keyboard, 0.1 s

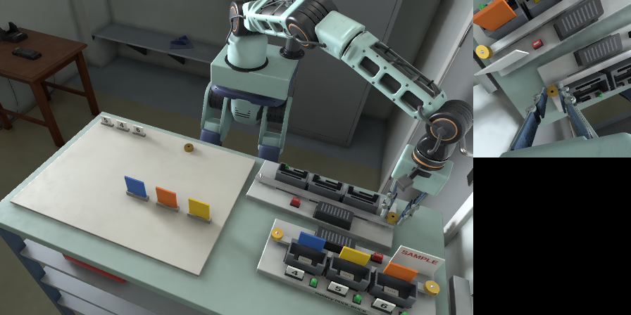R 413 661 504, 0 100 0, -83 0 56, 27. Base. Camera 1616, 3 70 72, 100 -5 0

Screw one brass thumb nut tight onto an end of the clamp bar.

> f2 x26
